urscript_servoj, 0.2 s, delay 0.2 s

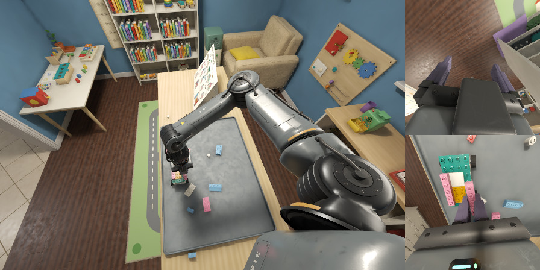R joints 80 42 -107 106 -69 -13 13, 418 -207 111, 0 0 -100, -65 -76 0, 14. L joints -12 109 -51 105 -25 5 101, 207 611 97, 0 0 -100, 0 -100 0, 94. Torso joints 563. Base. Head -55 58. Camera 200 -57 832, 31 -44 -84, -82 -58 0
servoj([1.3998, 0.7251, -1.8662, 1.8492, -1.2061, -0.2305, 0.2320]) # right
rq_move(216) # right
servoj([-0.2051, 1.9001, -0.8894, 1.8337, -0.4409, 0.0855, 1.7573]) # left
rq_move(0) # left
set_torso([0.563])
set_base([0.000, 0.000, 0.0000])
set_head([-0.9580, 1.0067])

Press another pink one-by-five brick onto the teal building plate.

servoj([1.3967, 0.7094, -1.8717, 1.7808, -1.1918, -0.2194, 0.2976]) # right
rq_move(254) # right
servoj([-0.2056, 1.8987, -0.8880, 1.8325, -0.4421, 0.0854, 1.7569]) # left
set_base([0.000, 0.000, -0.0002])
